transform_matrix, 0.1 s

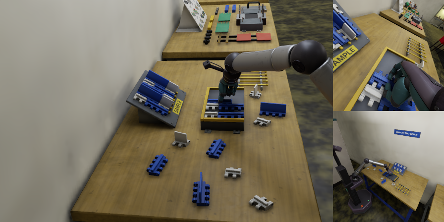R 575 -446 51, 23 8 -97, 1 -100 -8, 3, tips 18 34 107, 19 58 108, 7 45 65, -10 42 58, -22 42 52. Base. Camera 471 1023 766, 20 -87 -45, -98 -18 -8
matrix: 0.972 0.008 0.234 0.575 -0.012 -0.996 0.084 -0.446 0.234 -0.084 -0.969 0.051; gripper: 0.003; thumb: 0.018 0.034 0.107; index: 0.019 0.058 0.108; middle: 0.007 0.045 0.065; ring: -0.010 0.042 0.058; little: -0.022 0.042 0.052
base: 0.000 0.000 0.000

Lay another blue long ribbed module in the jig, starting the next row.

matrix: 0.972 0.008 0.234 0.576 -0.012 -0.996 0.084 -0.446 0.234 -0.084 -0.969 0.052; gripper: 0.008; thumb: 0.018 0.030 0.108; index: 0.019 0.061 0.108; middle: 0.007 0.044 0.066; ring: -0.010 0.042 0.059; little: -0.021 0.042 0.052
